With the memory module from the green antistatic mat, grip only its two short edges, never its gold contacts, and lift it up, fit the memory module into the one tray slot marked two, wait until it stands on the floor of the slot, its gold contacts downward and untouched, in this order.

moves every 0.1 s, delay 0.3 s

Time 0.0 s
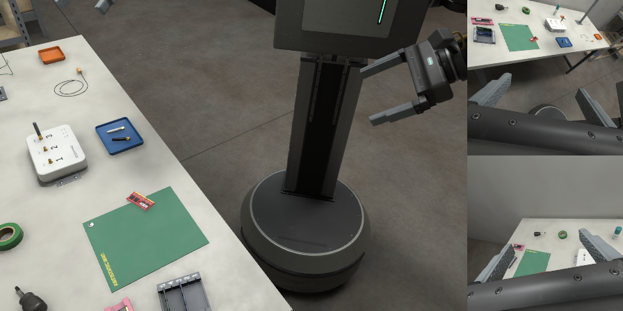C542 R425574438456544421416511553110e424552543 L562601402420557518505478597110e672589397

hold
R501501499
R504503493499497500500
R509507483499494501500e494508492
R514512471497490502500e491516486
R519518462496487503500e490519480
R524523455493486503500e487531474
R526526452492487503500e487539471
R526531452490489503500
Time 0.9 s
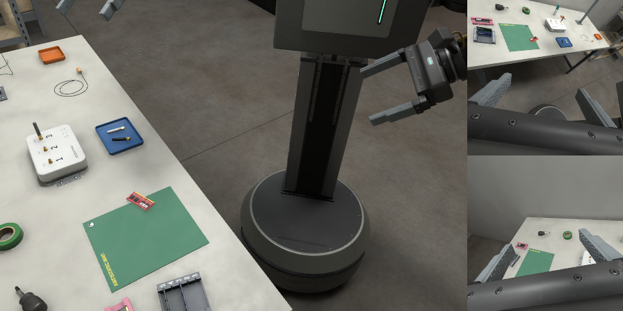C542 R427576432462542418412510546110e422555540 L562601402420557517505478597110e672589397

R524535454490493502500
R519542460491498501500
R514550468494503500500e501560471
R508561477499509500500e504561474
R506569487504512499500e511563475
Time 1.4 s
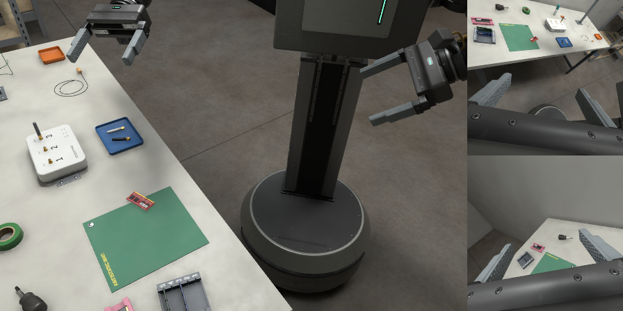C542 R438590410477529407404510527110e416575526 L562601402420557517505478597110e672589397

R505576497509514499500e515562480
R507580507513513498500e518558486
R509577515516512498500e520552490
R512571519518510497500e519546493
R513561521517508497500e518539495
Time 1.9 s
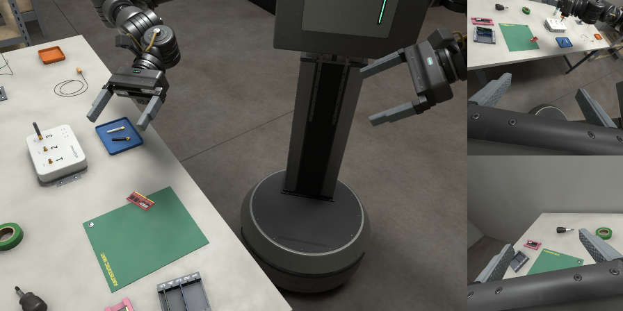C542 R443620400465530411409511540110e419604513 L562601402420557517505478597110e672589397

R511547518514506497500e514530497
R510534514510504498500e511519497
R506521509e506511499
Re502504498
R500500501501500500500e501502499
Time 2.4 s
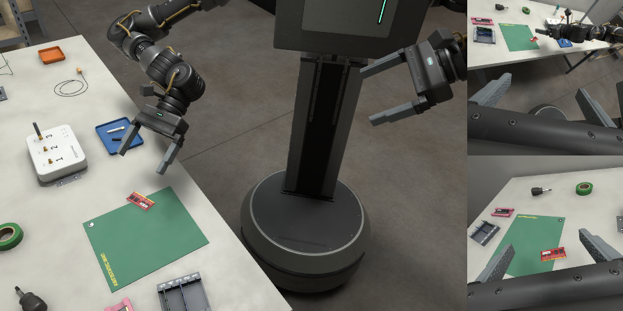C542 R448651408454553429417502555110e427624510 L562601402420557518505478597110e672589397

Re501501498
hold
R499500499499500500468
R497505496e504505501
R495510491e514520504
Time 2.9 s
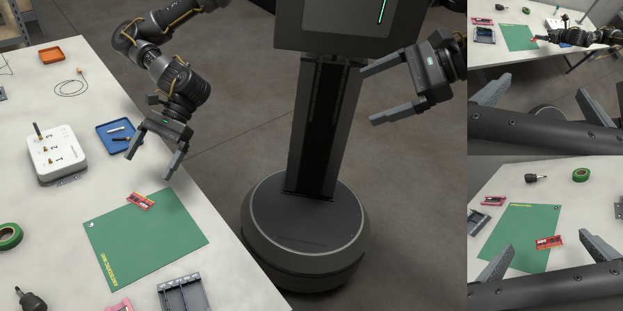C542 R450657411454558433418500557110e429627510 L562601402420557518505478597110e672589397

R493516488500499500500e523534507
R491518485e524532506
R490520487
R491519489
R494518493
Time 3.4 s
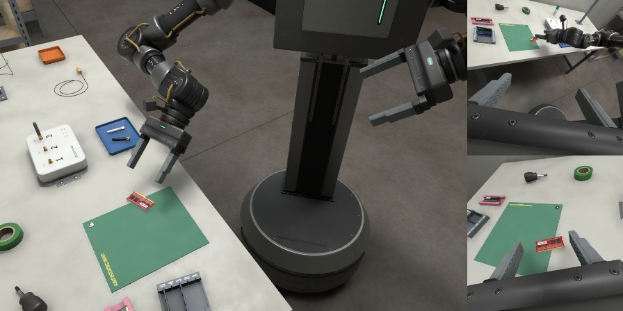C542 R448660408454557432417500556078e434634511 L562601402420557518505478597110e672589397

R497517495
R499514498
R500512500
R500509500
R501507500
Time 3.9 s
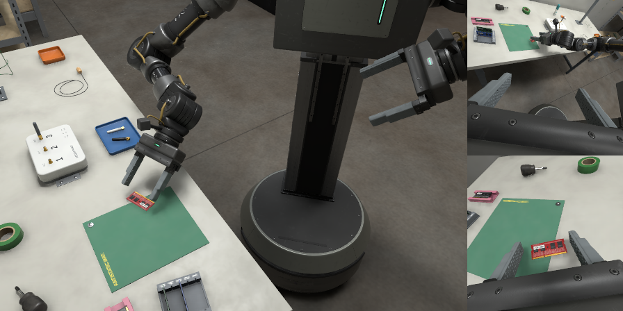C542 R444669403454557432417500556078e438639510 L562601402420557518505478597110e672589397

R500504500
hold
hold
hold
R500501500500500500497
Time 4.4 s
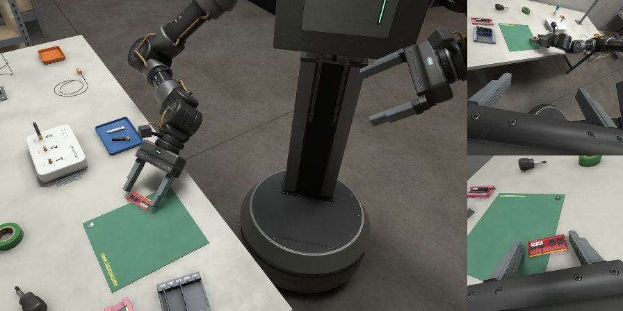C542 R444674403454557432417500556078e438639510 L562601402420557518505478597110e672589397

R500502500
R500503500
R500502500
hold
hold
R500501500500500500497
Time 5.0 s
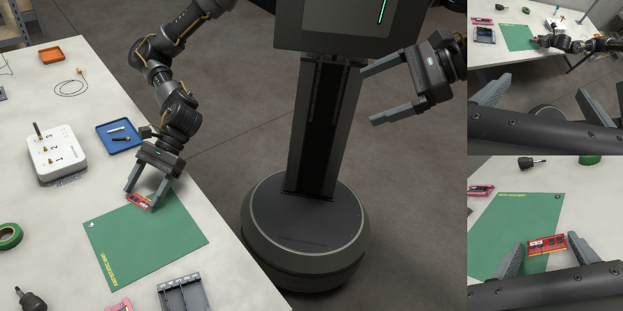C542 R444674403454557432417500556075e439640510 L562601402420557518505478597110e672589397

hold
R500501500501500500497
hold
R499501500501500500497
hold
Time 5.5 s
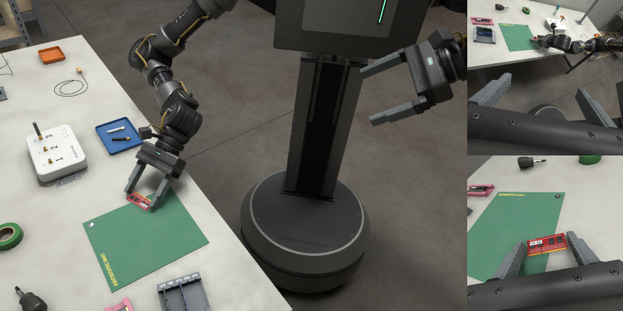C542 R444675403454557432417501556072e439640510 L562601402420557518505478597110e672589397

R499501500500500500497
hold
R499498498500502501500
R498494496500505501500
R498489492500509500500
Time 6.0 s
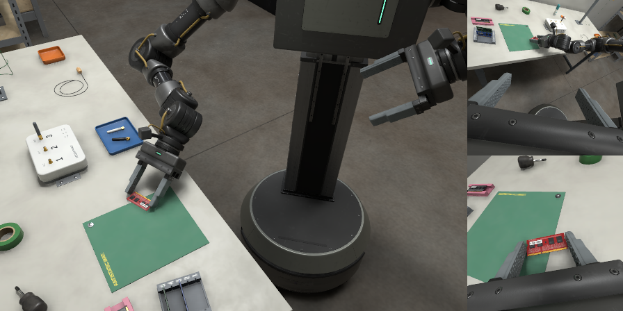C542 R445675403455557432417501556067e439640510 L562601402420557518505478597110e672589397

R498488489500512500500
R499489488501514500500e494479439
R498493489501514500500e492467433
R497496490501513500500e492460438
R495497491500513501500
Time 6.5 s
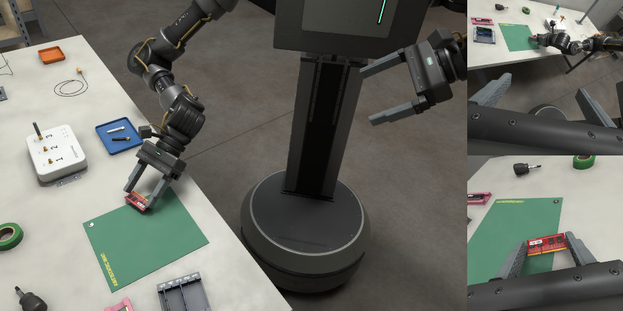C542 R444672400448557436423501564067e439639501 L562601402420557517505478597110e672589397

R494497490500516500500
R495497487500519500500
R497498484500521500500
R498498484501521500500
R498499484501522500500
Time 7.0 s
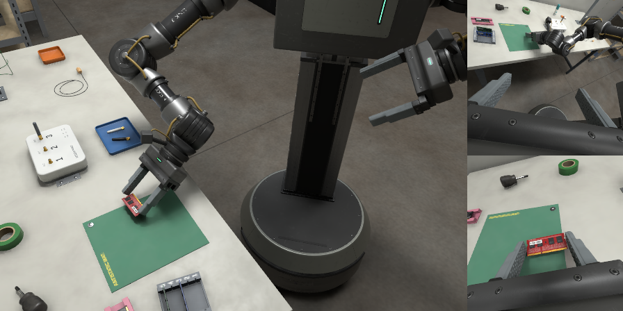C542 R442670395435557450439500579067e436622473 L562601402420557517505478597110e672589397

R498500485500521500500
R498500485500521500500
R499501486500520500500
R499501486500519500500
R499501487500517500500
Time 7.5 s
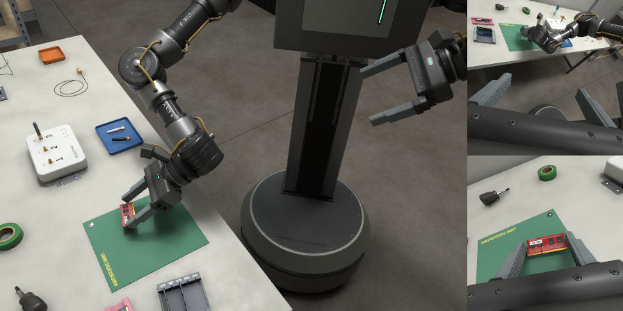C542 R441669387421557476471500596067e447621456 L562601402420557517505478597110e672589397

R499501488500516500500
R500501489500515500500
R501501490499514500500
R501501491499513500500
R500501491499511500500
